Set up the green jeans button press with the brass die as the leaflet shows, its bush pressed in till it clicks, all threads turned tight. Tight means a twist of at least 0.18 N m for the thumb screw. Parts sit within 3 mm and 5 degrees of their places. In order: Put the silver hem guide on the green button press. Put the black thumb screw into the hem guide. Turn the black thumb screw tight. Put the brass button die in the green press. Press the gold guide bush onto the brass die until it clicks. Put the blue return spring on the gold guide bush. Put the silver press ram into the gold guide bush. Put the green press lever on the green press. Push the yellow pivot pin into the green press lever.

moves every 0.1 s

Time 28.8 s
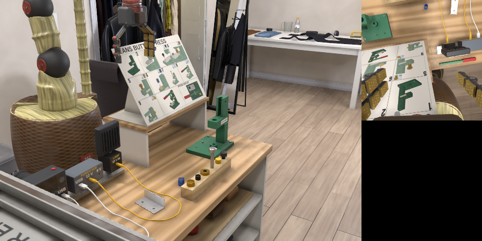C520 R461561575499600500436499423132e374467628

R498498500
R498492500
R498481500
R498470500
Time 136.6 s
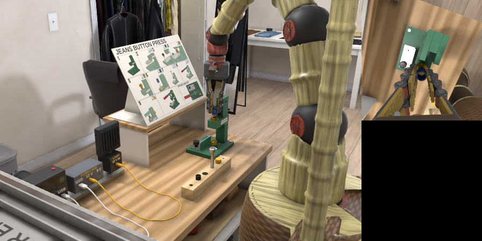C520 R535613599500600500598500478019e564484517

hold
R501500499
R500502499
R500503498
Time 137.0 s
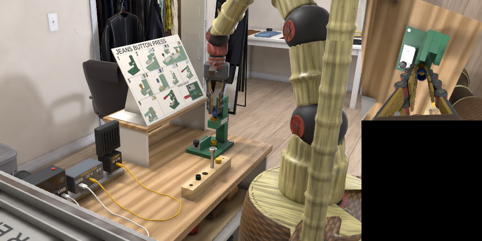C520 R535614599500600500598500478019e564484517

R500503498500500500511
hold
hold
hold
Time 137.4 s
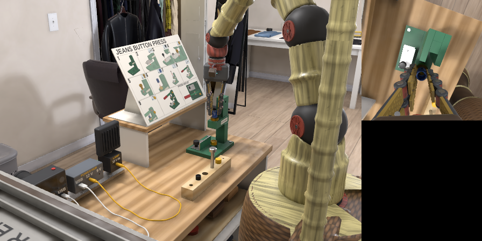C520 R535615598500600499598500478023e564485517

hold
hold
R500497499
R500488499
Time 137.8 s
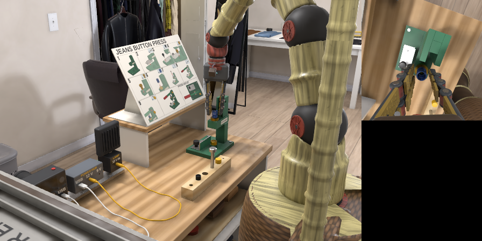C520 R535614599500600499598500478031e564485517

R500478498500500500509
R500474493
R499478486
R498487474
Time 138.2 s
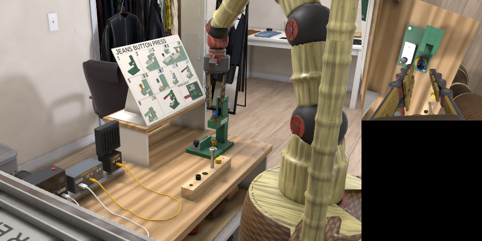C520 R535605595500600500598500478036e565481512

R496496462
R495502453
R494504449
R494504448500500500500
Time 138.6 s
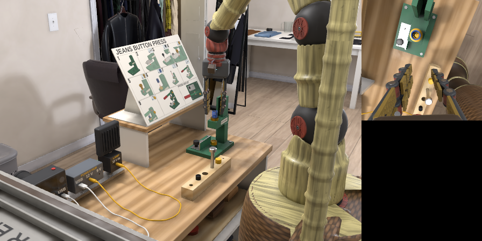C520 R533607576500600500598500478040e567475500

R495506448
R495507448
R495508449
R495510454
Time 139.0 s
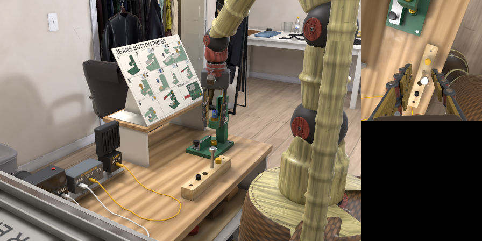C520 R530610554500600501598500478040e569471487

R496513461
R497512472
R499509483
R500504492
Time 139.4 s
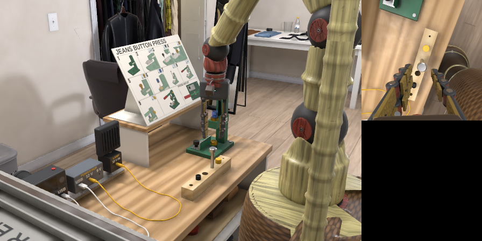C520 R529615544500600500598500478040e569471483

R501501497
hold
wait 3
R501498500
hold
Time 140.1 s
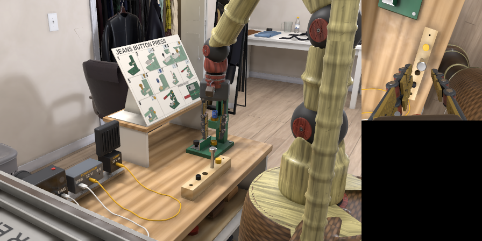C520 R529616544500600500598500478040e569471483

R501499500
hold
hold
R501508499
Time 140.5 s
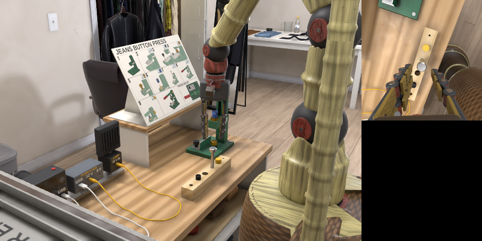C520 R529616544500600500598500478040e569471483

R502517499
R502521499
R501519500
R501517499
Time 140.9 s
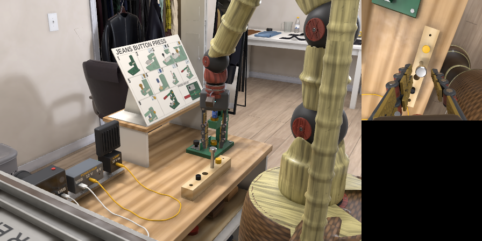C520 R530625544500600499598500478040e566474488

R501513499
R501507499
Re496498505
hold
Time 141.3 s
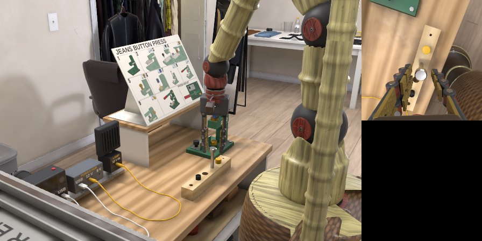C520 R530628544500600500598500478040e564475491

R501498499501500500476
hold
hold
hold
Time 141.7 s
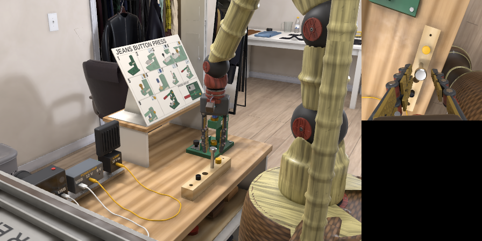C520 R530628544500600501598500478040e564475491

hold
hold
hold
hold
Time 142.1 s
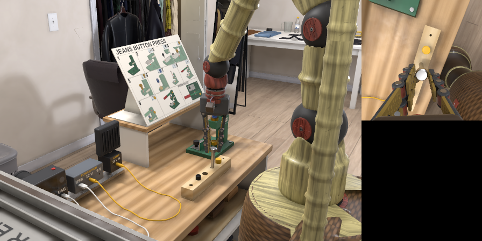C520 R530628544500600500598500478025e564475491

hold
hold
hold
hold
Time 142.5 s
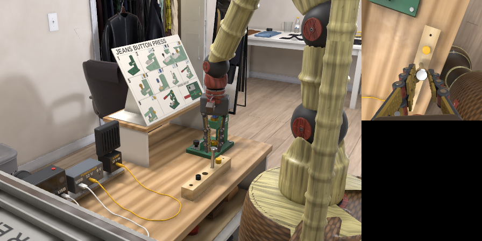C520 R530628544500600500598500478024e564475491

R500489499
R500478499
R501470499
R501468500
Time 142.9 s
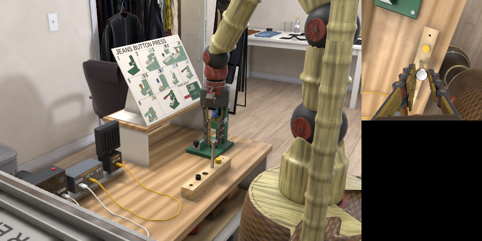C520 R530619543500600501598500478024e567472486

R501465505
R502464511
R503465523
R504467534
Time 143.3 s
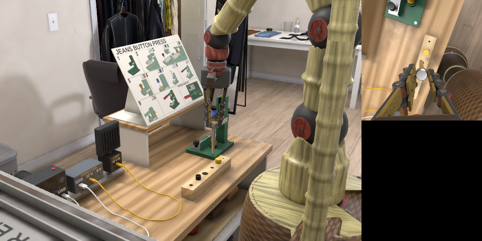C520 R530605550500600500598500478024e572469480

R505470541
R506473543
R506474544500500499500
R506474544
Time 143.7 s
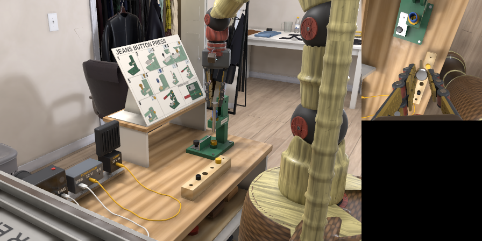C520 R532594569500600499598499478024e571470487

R506475544
R505477543
R505478543
R505479541
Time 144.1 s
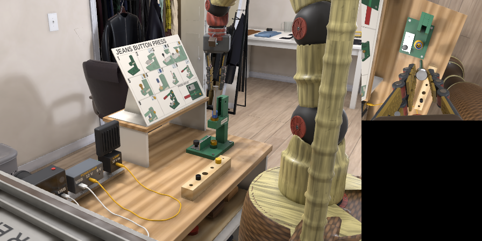C520 R534585588501600499598499478024e569473498

R505484534
R503490525
R502499514
R501505506501500499500
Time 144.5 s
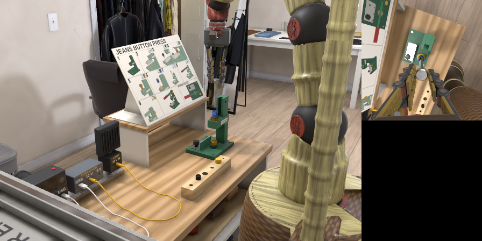C520 R535583598501600499597499478024e568476505

hold
R500500499
hold
hold
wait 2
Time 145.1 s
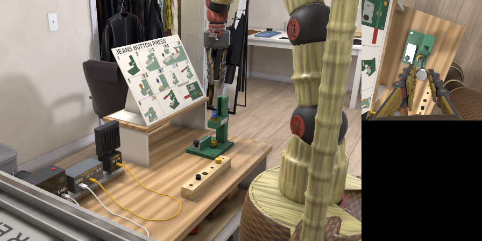C520 R535584599502600500597498478024e568476506

R500498498
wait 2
R500497498
hold
R500498498
R500500498
R500502498
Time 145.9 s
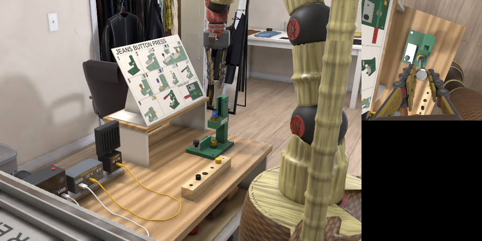C520 R535584599502600500597498478024e568476506

R501504499
R501504499
R501503498
R500503498
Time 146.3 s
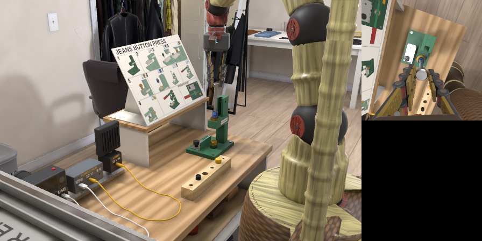C520 R535587599502600500597498478024e567477507

R500503498
R500503498
R500503498
R501503498
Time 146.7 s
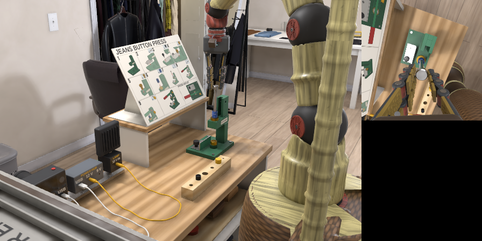C520 R535589599502600500597498478024e567477508

R501503498
R501503499
R500504499
R500504499
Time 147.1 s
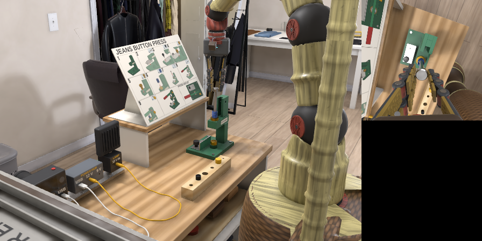C520 R535591599502600500597498478024e567478509

R500503498
R500503498
R500503498
R501503498
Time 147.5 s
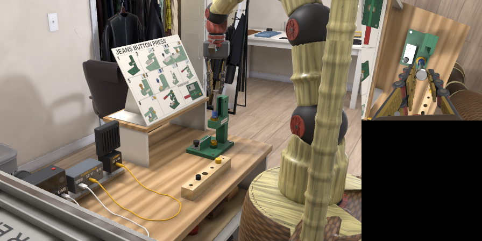C520 R535594599502600500597498478024e566478509

hold
hold
hold
hold
R500507499
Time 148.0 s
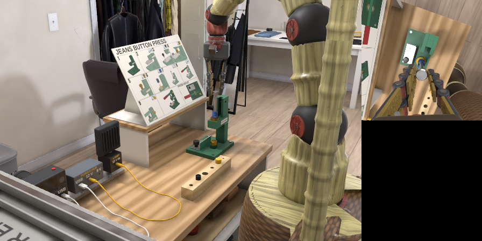C520 R535594599501600500597499478024e567478509

R500516499
R500522498
R500521498
R501520498
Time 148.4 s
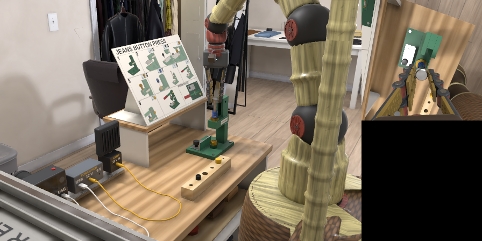C520 R535603599502600499597498478024e565481513

R501518498
R501514498
R501510498500500500512
R501504498
